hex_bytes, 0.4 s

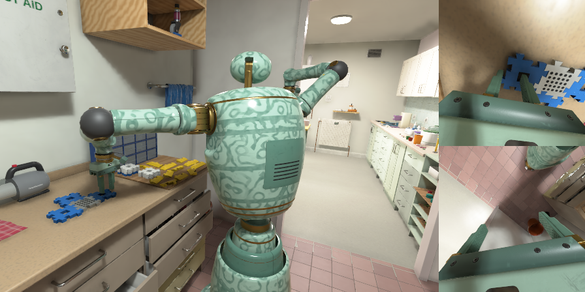R 409 117 1390, 0 100 0, -86 0 -51, 110. L -453 417 893, -1 100 -1, -40 -1 -92, 37. Base. Camera 445, 1 24 97, 100 -4 0

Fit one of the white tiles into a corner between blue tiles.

80080080080080080000077D6E06387FF8027BDA94800800800
